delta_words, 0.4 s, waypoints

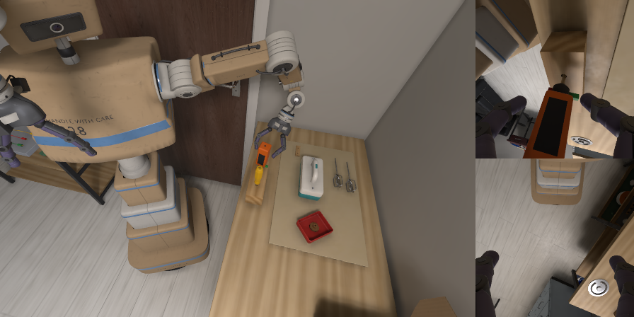R -384 367 288, 0 100 0, 98 0 22, 126, tips 0 -74 146, 0 74 147. L 138 687 587, -40 83 -39, 90 28 -33, 63, tips 0 38 146, 0 -41 147. Base. Camera 838, 2 78 62, 100 -3 0

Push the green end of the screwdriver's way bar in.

R right 0 tipaway 0 L left 9 down 26 near 35 cw 7 close 14t500495500i500510500 B500500500
